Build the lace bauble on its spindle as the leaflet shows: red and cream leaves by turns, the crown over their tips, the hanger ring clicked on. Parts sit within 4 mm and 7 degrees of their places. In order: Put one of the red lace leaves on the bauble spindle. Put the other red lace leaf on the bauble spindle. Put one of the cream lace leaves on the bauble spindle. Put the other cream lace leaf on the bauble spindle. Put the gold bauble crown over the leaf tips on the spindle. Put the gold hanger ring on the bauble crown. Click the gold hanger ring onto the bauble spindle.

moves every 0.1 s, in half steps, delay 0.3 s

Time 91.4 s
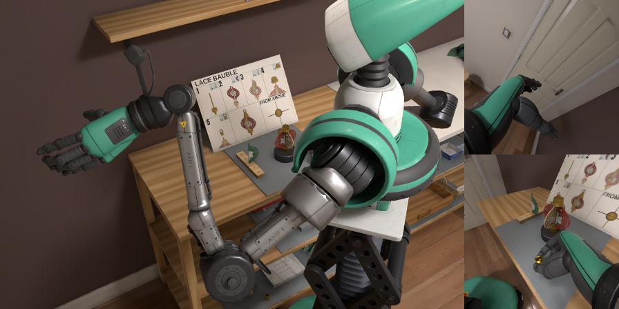C537 R564753578470582451414500552005t515530625i516556626m507544565r490542558l479541552e644679530 L420607413416531545544490589096t515512623i521394624m504394625r487393622l472396602e489666380

R478456522500536500500t501506499i501494498e499512463
R476456522501536502500e485528454
R476456522501538502500e485526461
R475454521500536500500e485520471
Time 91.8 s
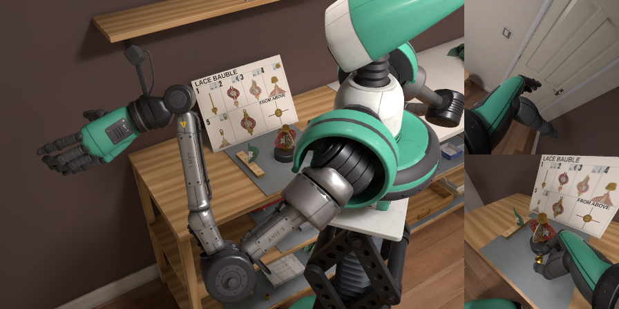C537 R559743583459582460431500572005t515530625i516556626m507544566r490542559l478541554e647676526 L420607413416531545544490589096t515512623i521394624m504394625r487393622l472396602e489666380

R476456522498536501500t502508498i501493498
R476456522498536501500i501492497m500500499r500500499l501500499e474526479
R477458520499536498500t502510497i502491497m500500498r500501498e477524488
R479460519500534500500t501508498i501492498l500500498e477522495
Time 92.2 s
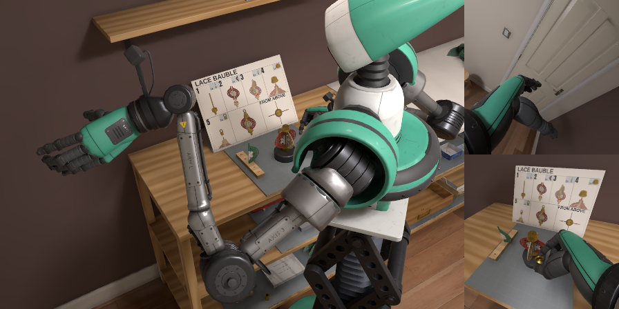C537 R553734588449582473453500588005t516530625i516556626m507544566r490542559l478541554e644681518 L420607413416531545544490589096t515512623i521394624m504394625r487393622l472396602e489666380

R484470516500526500500t500510497i501492497e480518498
R488480510500516500500t500508498i501492497m500501499r500501499e488510502
Rt500505499i501494498
R498498501m500500501r500500501l501500501
